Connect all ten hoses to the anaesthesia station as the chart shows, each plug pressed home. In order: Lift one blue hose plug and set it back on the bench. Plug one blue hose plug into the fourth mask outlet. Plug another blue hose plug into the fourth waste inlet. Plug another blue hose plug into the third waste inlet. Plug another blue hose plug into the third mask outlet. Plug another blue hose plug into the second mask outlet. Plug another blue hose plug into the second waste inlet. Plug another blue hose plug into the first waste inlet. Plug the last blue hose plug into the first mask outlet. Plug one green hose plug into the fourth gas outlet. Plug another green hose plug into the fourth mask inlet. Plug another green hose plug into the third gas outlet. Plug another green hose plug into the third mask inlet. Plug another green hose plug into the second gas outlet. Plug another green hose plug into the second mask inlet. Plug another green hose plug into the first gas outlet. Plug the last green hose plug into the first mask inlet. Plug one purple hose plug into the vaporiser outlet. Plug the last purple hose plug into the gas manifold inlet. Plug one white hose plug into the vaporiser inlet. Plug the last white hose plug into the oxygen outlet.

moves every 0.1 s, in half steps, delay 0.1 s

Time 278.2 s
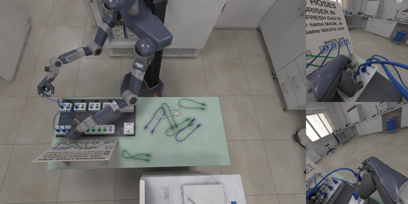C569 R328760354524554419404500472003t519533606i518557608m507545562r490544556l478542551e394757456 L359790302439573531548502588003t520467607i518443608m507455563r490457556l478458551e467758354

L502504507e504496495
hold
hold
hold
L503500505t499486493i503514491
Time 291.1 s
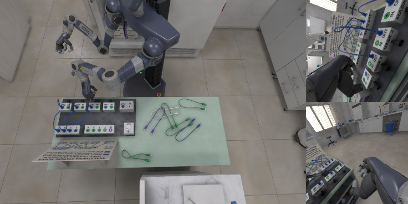C569 R355743427531564430409500460016t517525607i517569608m507544574r490540566l478539559e405774472 L407770358555583487524500597011t517471606i518434608m506457575r490460566l479461560e448702357

B471526569
B470527571
B471526569
B474524564
B477521557
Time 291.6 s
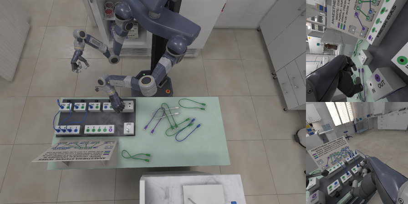C569 R391743392548565441422500437016t517525607i517569608m507544574r490540566l478539559e426774450 L459770340556583502497500600011t517471606i518434608m506457575r490460566l479461560e497702350

B481518547
B486514534
B492508521
B497504509
B499505510
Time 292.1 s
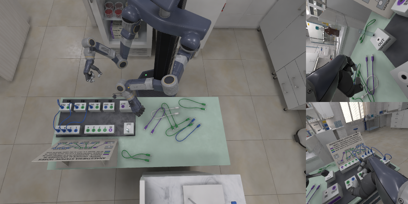C569 R413742378556565448432500427016t517525607i517569608m507544574r490540566l478539559e442774439 L487770336555583509484500599011t517471606i518434608m506457575r490460566l479461560e528702352

B497512522
B494521537
R516494500 B492528549
B490533560
B488537567
